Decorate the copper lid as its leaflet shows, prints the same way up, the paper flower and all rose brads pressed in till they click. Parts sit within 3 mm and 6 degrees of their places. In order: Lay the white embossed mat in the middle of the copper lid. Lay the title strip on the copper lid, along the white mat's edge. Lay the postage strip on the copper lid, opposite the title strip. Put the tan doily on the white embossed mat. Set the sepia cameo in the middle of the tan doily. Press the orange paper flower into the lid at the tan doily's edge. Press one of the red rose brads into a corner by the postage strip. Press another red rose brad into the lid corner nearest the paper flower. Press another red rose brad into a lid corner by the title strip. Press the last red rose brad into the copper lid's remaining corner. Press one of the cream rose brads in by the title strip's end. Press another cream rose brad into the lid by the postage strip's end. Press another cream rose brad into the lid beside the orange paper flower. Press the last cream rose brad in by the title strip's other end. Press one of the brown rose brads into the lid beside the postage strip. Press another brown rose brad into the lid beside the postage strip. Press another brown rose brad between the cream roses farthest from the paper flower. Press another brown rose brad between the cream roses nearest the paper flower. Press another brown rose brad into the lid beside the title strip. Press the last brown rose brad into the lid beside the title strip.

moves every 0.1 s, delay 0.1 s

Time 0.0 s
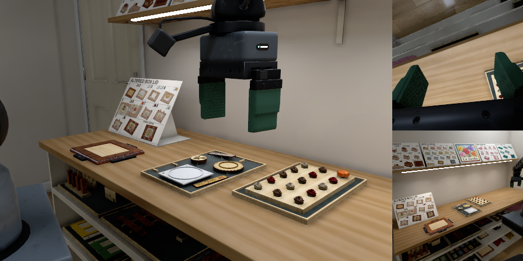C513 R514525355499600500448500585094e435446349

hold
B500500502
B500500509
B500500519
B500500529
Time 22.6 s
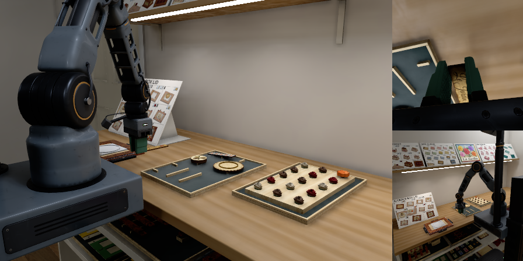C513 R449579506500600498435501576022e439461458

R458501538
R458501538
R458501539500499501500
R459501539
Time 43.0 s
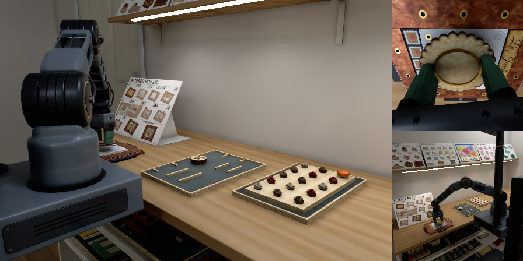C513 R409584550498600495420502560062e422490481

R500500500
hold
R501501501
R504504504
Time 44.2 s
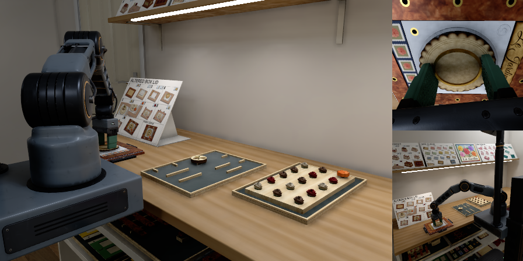C513 R412589554498600495420501560062e423496484

R500502501504500496500
R499501500503500497500
R500500499
hold
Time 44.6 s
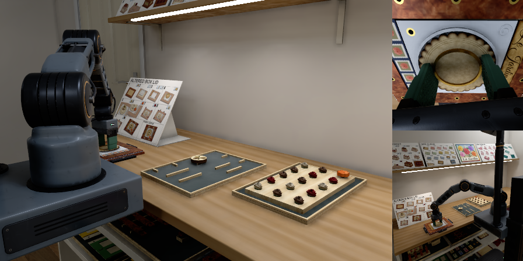C513 R412590554501600499420502560062e422495483

R500500499500500500508
hold
R500500500
hold
hold
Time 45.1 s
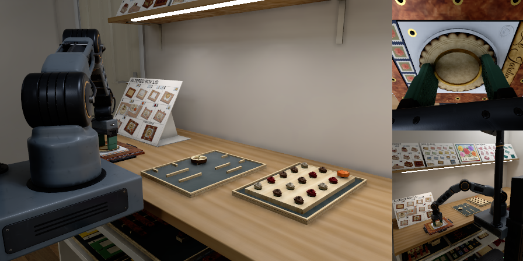C513 R412590554501600499420502560069e422494483

hold
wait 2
R500490500
R502481499
R512481494500496500500
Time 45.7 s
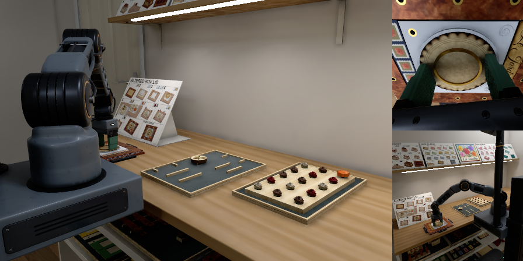C513 R412587554501600499420502560070e422492482

R524488488500492500496
R536494484500488500500
R543497480500486500500
R546499478500485500500
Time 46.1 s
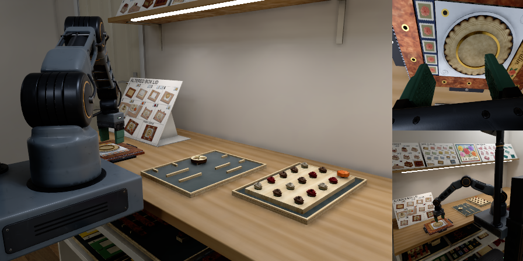C513 R424583549501600499413501549070e429483479

R547500478500484500500
R547500478500484500500
R546500479499485500500
R546500478499485500500
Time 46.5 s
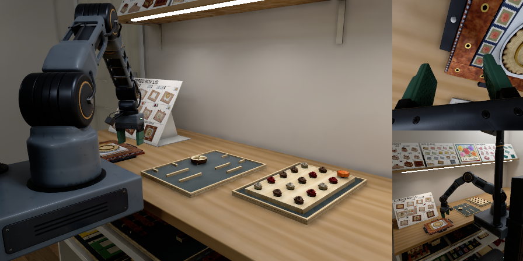C513 R444582539500600500404501527066e440477474

R546500478500485500500
R546499478500485500500
R546500479500484500500
R546500479499484500500
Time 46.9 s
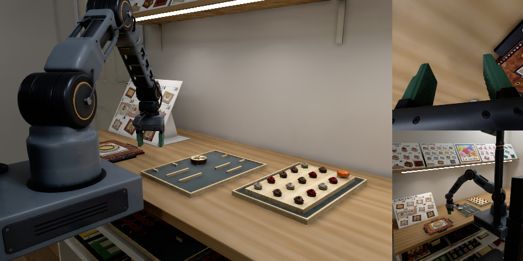C513 R464582530500600500400500504066e450474470

R547501478499485499500
R547501478500485499500
R546502478500485500500
R543503479500485500500
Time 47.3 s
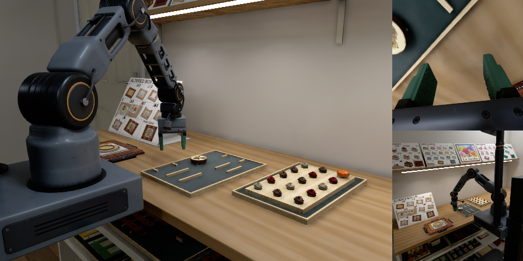C513 R484583521500600499402500481066e460474466

R541505481500486500500
R533504485500489499500
R525503489499492499500
R513502494499495500500
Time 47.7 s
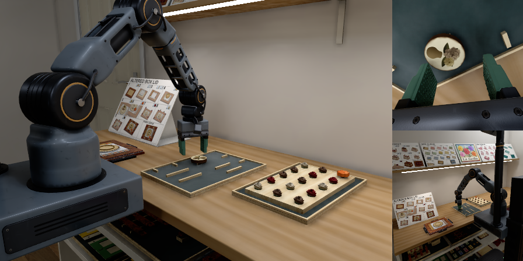C513 R500584514500600499407499463066e467476463

hold
hold
hold
hold
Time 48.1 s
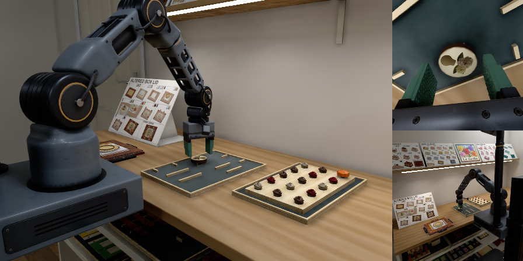C513 R502585513499600499408499460066e468476463

R500506500
R500511500
R500512500
R500508500
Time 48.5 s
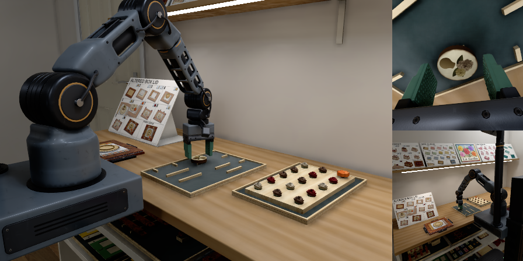C513 R502588513499600499408499460066e469478464

R500504499
hold
hold
R500500500501500500484
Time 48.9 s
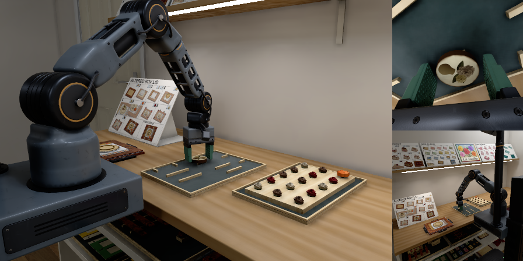C513 R502590513499600499408499460066e469479464

hold
hold
hold
hold
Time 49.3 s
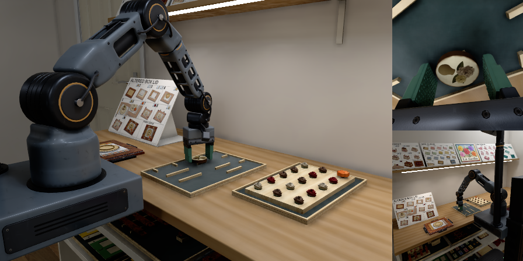C513 R502590513499600499408499460057e469479464

hold
hold
R500500500500500500494
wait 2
R500494500
R499488501500501500500
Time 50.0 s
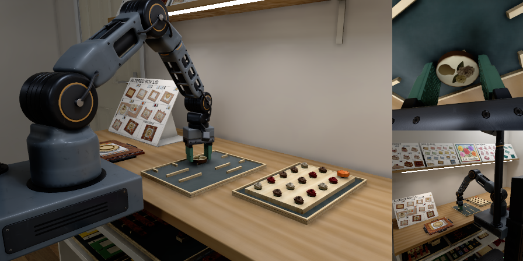C513 R502589513499600499408499460055e469478464

R496483502500503500500
R492481503499505500500
R486486506499510500500
R480493509499514500500
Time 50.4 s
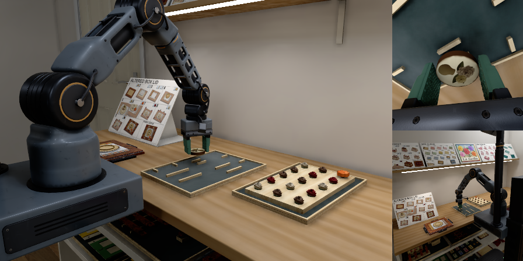C513 R498582515500600499404499472055e466474462

R477497511499517500500
R475497511499518500500
R474498512499518500500
R474498512500518500500
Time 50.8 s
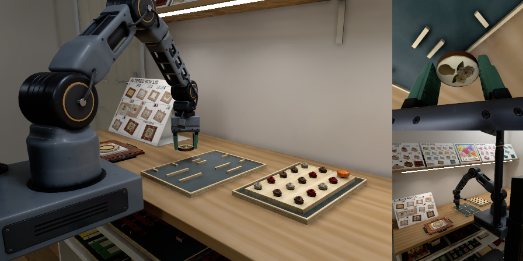C513 R488580519500600497400500494055e460473465

R474499512500519500500
R475499511499519500500
R475499512499518501500
R474499512499518501500
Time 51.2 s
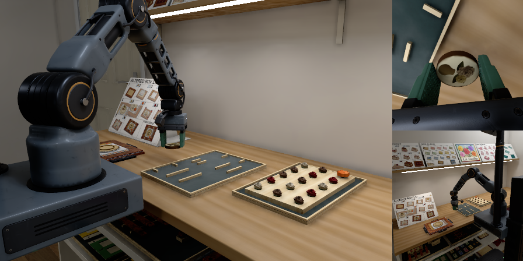C513 R477580524499600496403500522055e455473467

R474500512499519500500
R474500512500519500500
R474500512500518501500
R475500511500518501500
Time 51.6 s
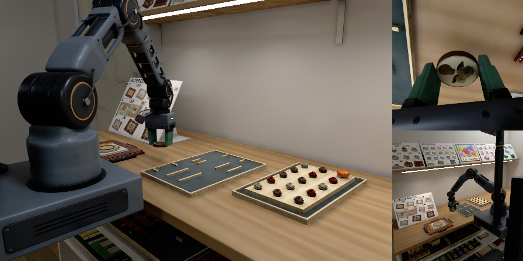C513 R466580529498600496413500549055e449474470

R475500511499518501500
R474500512499519501500
R474500512500519501500
R474500512500518500500
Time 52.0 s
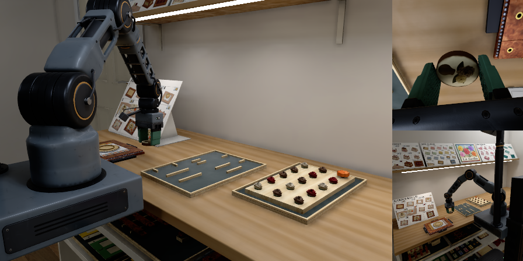C513 R453580535496600496432500573055e444475472

R474500512500518500500
R474500512499518501500
R475500512500518501500
R475500512500518501500
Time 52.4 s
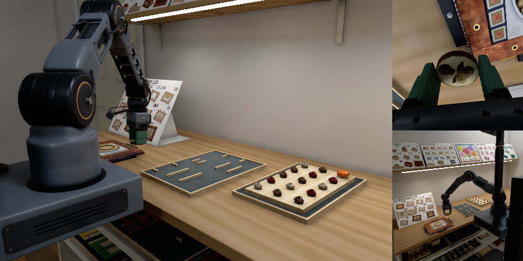C513 R443580539495600496451501587055e439478475

R474500512500519501500
R474500512500519501500
R474500512500518501500
R475500512500518501500
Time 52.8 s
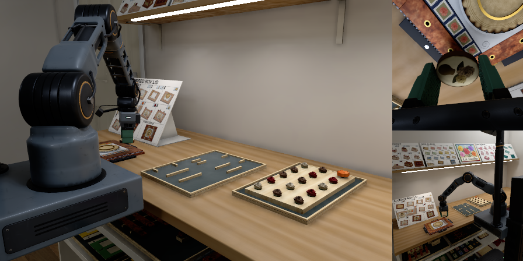C513 R432580544493600497478501597055e434480477

R475500512500518501500
R474500512500518501500
R474500512500519501500
R475500512501518501500
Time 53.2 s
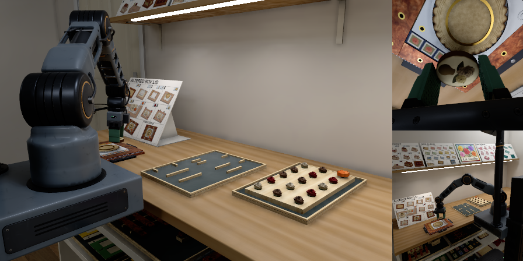C513 R421580549492600499505501600055e429484479

R477500511501517501500
R479501510501515501500
R485506507500511501500
R491510504500506500500
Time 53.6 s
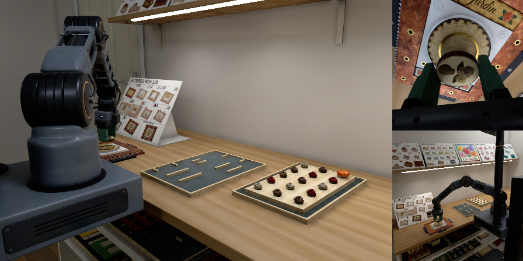C513 R412582554491600501528501596055e425487481

R496507503500503500500
hold
hold
hold
hold
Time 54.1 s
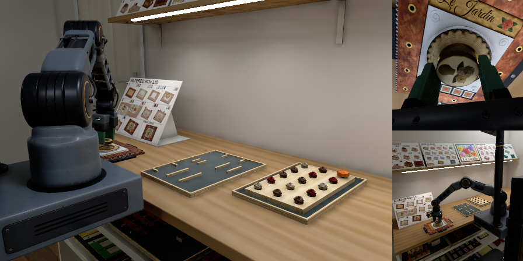C513 R411583554491600502530501595055e424489481

R501504500
R501508500
R500509500
R500508500
R500506499
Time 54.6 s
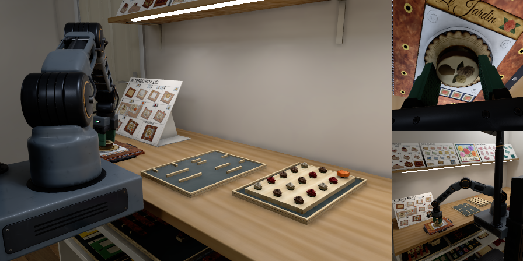C513 R411586554491600502530501596055e424491482

R500504499501500500500
R502502499
R504500499500500499500
R503501500498500494500
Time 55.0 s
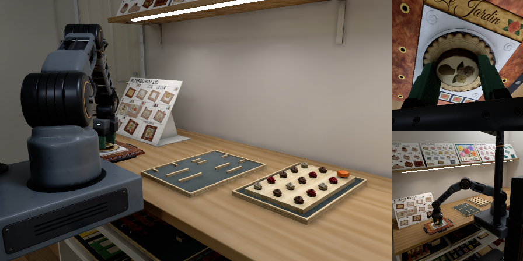C513 R412588554491600502530500596055e424491482

R501503500497500490500
R499503500498500493500
R499501500499500497500
hold
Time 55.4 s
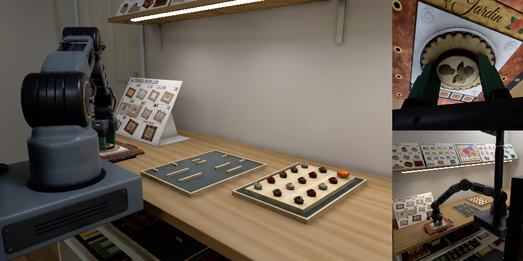C513 R412589554501600500530500596055e422494483

R500500500500500500510
R500500500500500500509
hold
hold
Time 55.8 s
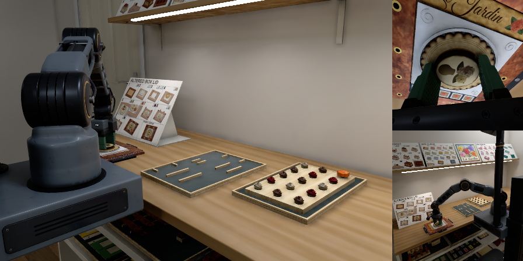C513 R412589554501600499530500596055e422494483

hold
hold
hold
hold
R500490500
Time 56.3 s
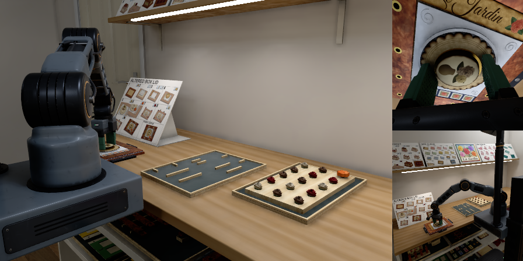C513 R412589554501600499529500596064e422494483

R503481498
R515481492500499499500
R529488486499497498482
R541494481498496497500
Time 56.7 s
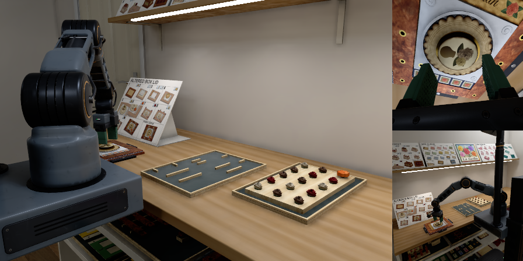C513 R420582550503600499527500596064e425486480

R547498477498495496500
R551499475499494495500
R551499474499494495500
R551499474499495495500
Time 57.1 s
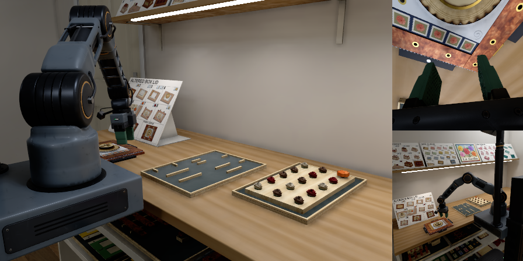C513 R439581541509600498519500598046e434478475

R551499475499495495500
R552499475499495495500
R552499475499495495500
R551499475499495495500
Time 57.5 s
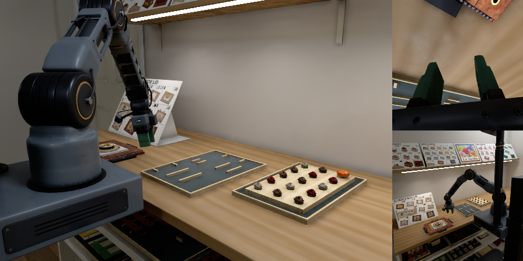C513 R464581529517599498511500599046e443473470

R551499475499495495500
R552498476499494495500
R551498476499494494500
R551499475499495494500
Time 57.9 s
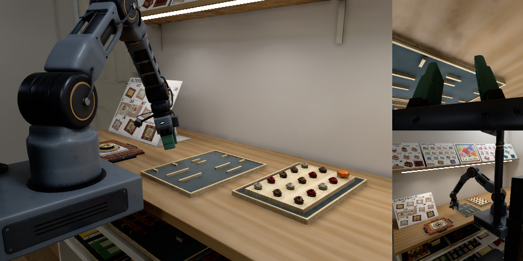C513 R484580520523597499503501600046e452470465

R551499475500495495500
R552499476500495495500
R551498476500495495500
R551499476500495495500
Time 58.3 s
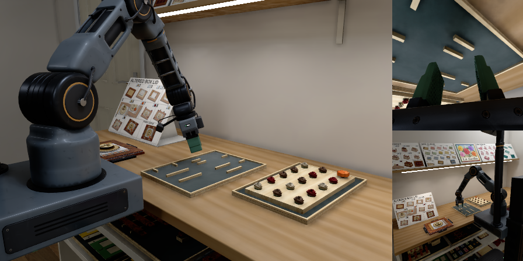C513 R506580510529596501496501600046e462469460

R552499475500495495500
R551499475500495495500
R551498476500494495500
R551498477501494495500
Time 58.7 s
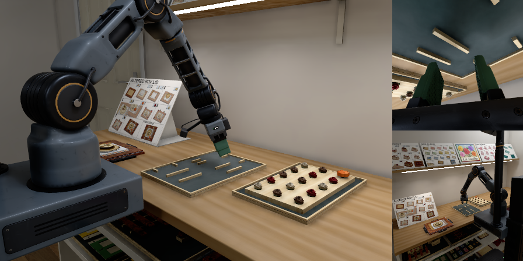C513 R528580499535593504487501599046e472471454

R551499476501495495500
R551499476501495494500
R551498476501495494500
R552498476501495495500
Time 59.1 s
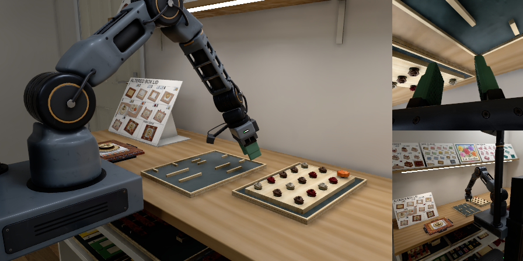C513 R553579488542590509478500598046e481474448

R552498476501495495500
R551498477501495495500
R551498476501495495500
R551499476501495495500
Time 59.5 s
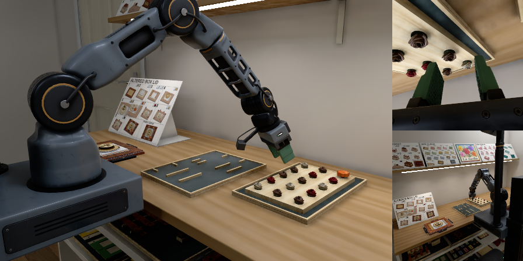C513 R572579479547587513472500596046e491481442

R551499477502494495500
R550498477502494495500
R547498478502495496500
R538499483501496497500
